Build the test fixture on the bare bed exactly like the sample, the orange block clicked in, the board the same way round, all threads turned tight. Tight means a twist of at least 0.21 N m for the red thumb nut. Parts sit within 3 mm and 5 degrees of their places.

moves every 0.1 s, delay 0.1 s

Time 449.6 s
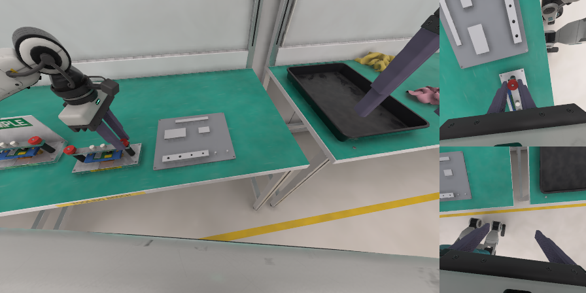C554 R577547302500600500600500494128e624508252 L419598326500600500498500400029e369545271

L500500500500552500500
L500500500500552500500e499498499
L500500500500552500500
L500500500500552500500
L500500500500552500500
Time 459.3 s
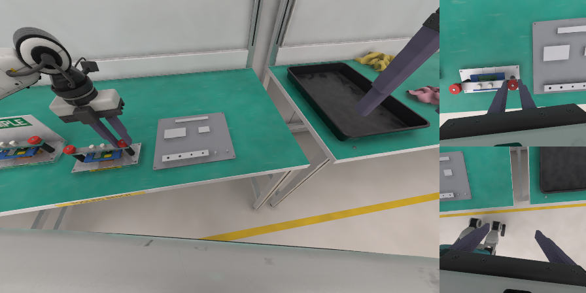C554 R577546302500600500600500494128e624508252 L419598326500600500598500522028e369544271

L500500500500503500510
hold
L500500500500503500500
hold
hold
hold
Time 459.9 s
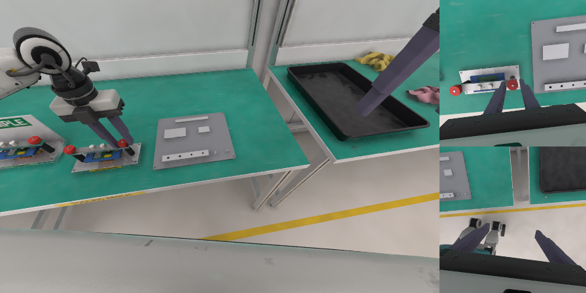C554 R577546302500600500600500494128e624508252 L419598326500600500598500520038e369544271

L500498500
L500492500
L500484500500500500540
L501473497500500500540
L501465493500500500540
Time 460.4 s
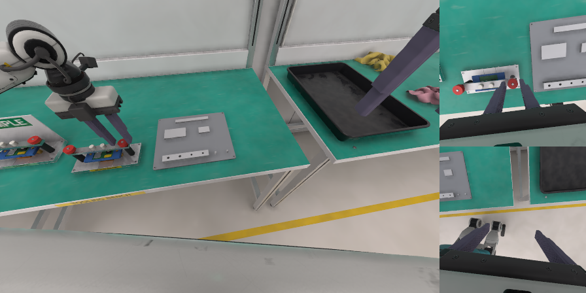C554 R577546302500600500600500494128e624508252 L419595326500600500598500519038e369543272

L503462485500500500540
L504464478500500500529
Re500500500 L503469478e497484495
L502476482499500500500e497484494
L502484487
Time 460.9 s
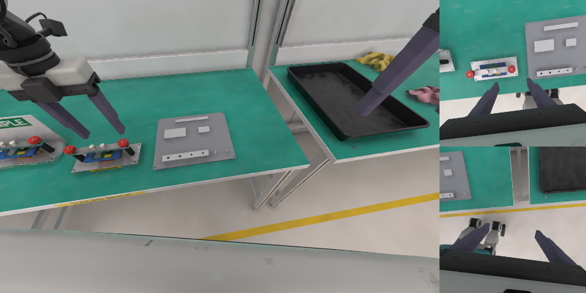C554 R577546302500600500600500494128e624508252 L421576318500600501598500519078e368537271

L501490492
L501495496
hold
L500500500
hold
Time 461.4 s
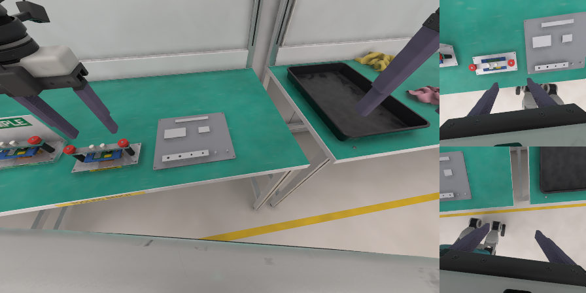C554 R577546302500600500600500494128e624508252 L421571313500600500598500519080e368534270

hold
hold
hold
hold
hold
